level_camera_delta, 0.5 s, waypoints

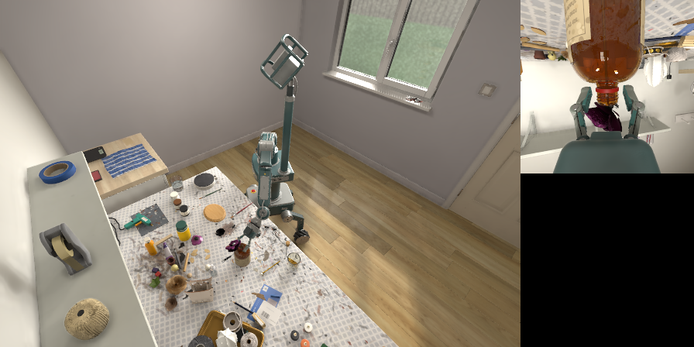R -103 1077 685, -56 48 -68, 78 2 -63, 45. Base. Camera 1210, 0 65 76, 100 0 0

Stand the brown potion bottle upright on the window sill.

R500500500501500499460 B500500500
